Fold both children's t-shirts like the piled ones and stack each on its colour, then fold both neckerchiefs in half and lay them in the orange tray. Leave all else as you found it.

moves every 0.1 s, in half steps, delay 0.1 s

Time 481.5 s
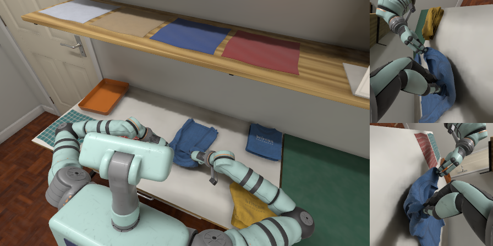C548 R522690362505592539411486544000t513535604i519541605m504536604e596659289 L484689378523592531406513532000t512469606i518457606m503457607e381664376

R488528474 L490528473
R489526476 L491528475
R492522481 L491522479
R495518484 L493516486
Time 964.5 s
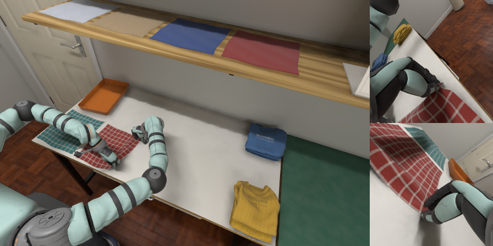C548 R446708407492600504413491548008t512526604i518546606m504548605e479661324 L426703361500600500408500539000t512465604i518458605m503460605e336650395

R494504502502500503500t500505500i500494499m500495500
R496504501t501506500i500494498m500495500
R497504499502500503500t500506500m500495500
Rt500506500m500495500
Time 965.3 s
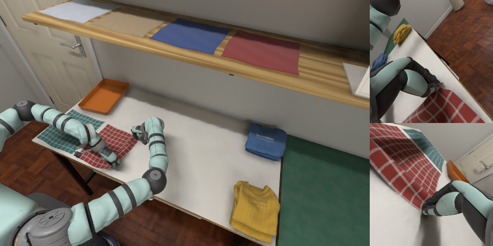C548 R445708407489599506413487548000t512533606i518541605m504539606e479662323 L426703361500600500408500539000t512465604i518458605m503460605e336650395

Rt506539478i496475486m502487492
Rt507540474i496472482m502487491
hold
Ri496476484m502488492
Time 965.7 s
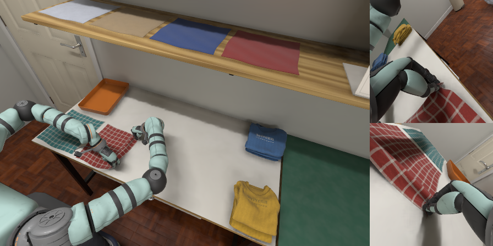C548 R445709407489599506413487548000t511542604i518538604m503537604e479663323 L426703361500600500408500539000t512465604i518458605m503460605e336650395

Rt507533477i496477485
R496496498500498500500m501492495
R494488499498498497500
R491484501497498495500t507528480
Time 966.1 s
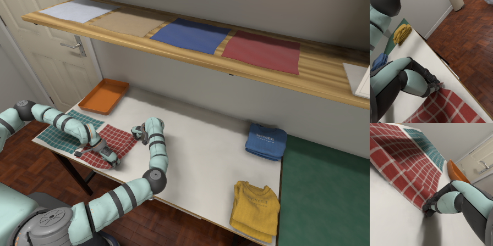C548 R445709407489599506413487547000t511548601i518537603m504532601e479663323 L426703361500600500408500539000t512465604i518458605m503460605e336650395

R491482501498496494500
R491482501498496494500
R491484501498498497500
R493486500498498497500
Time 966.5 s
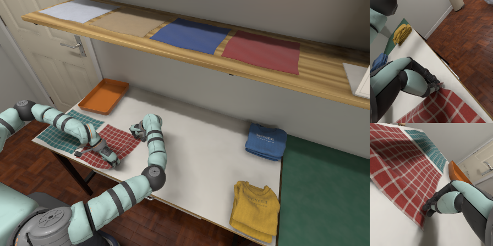C548 R444706407493600504411492545000t511548601i518537603m504532601e478660325 L426703361500600500408500539000t512465604i518458605m503460605e336650395

Rt502489504i500505502m499510504
R497498499500500500500
R497498499t502490503
Rt501495501i500498499m499508504
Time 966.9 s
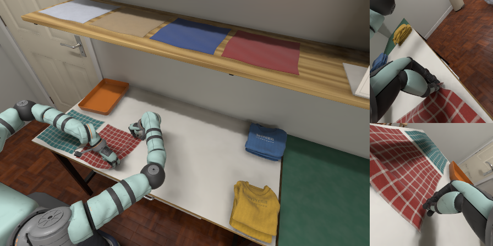C548 R443705408494600503411493545000t511545602i518542605m504533601e478659326 L426703361500600500408500539000t512465604i518458605m503460605e336650395

Rt501496501i500497499m499507504
Rt500496501
Rt500493501i501500500m498508504
Rt499492502i501501501m498508505
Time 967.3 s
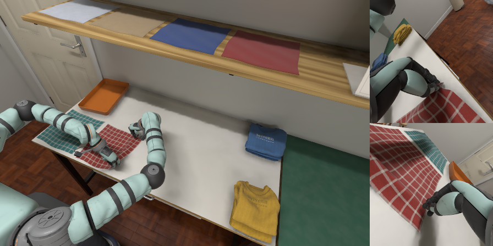C548 R443705408494600503411493545000t512545602i519541605m504533601e478659326 L426703361500600500408500539000t512465604i518458605m503460605e336650395

Rt499492502
Rt498493502
hold
Ri501502501
Rt498493501m497508505
Rt497493501i502502500
Rt497494501i501501500
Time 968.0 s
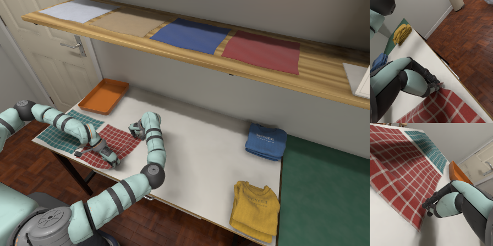C548 R443705408494600503411493545000t512544600i520541605m504533601e478659326 L426703361500600500408500539000t512465604i518458605m503460605e336650395

Rt497495501
R499494496499502498500t497494501i501503501m497509505
R505490490498506497500t496484503i502510503m497516506
R506490487499506496500t496472503i503521504m496526506
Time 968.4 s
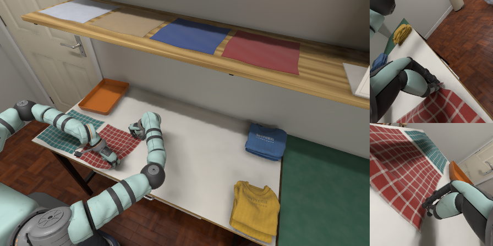C548 R443705408494600503411494545000t512544599i521540605m504533601e478659326 L426703361500600500408500539000t512465604i518458605m503460605e336650395

Rt496467503i503524503m497528505
Rt499478501i501518500m499516500
Ri499511499m501511499
Rt502496500i498504498m502506499
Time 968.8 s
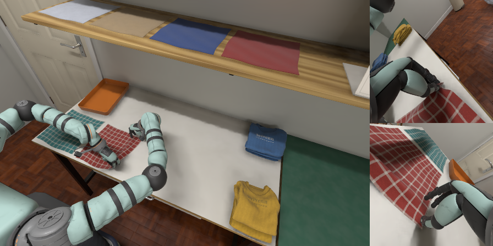C548 R444704406496600503412495548036t509514603i524564608m500561607e479658324 L426703361500600500408500539000t512465604i518458605m503460605e336650395

Rt502499501i497501499
Ri497499499
Ri497499499m501501500
hold
R499496498m501500500
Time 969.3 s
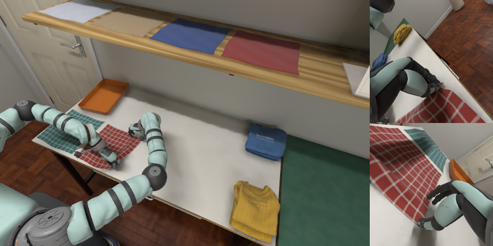C548 R444704406496600503412495548044t511511604i519567606m503567606e479658324 L426703361500600500408500539000t512465604i518458605m503460605e336650395

Rt501501501
Ri499500500
Rt501501501
hold
Rt501500500
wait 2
R493502497499498498500
R489508498e490500514
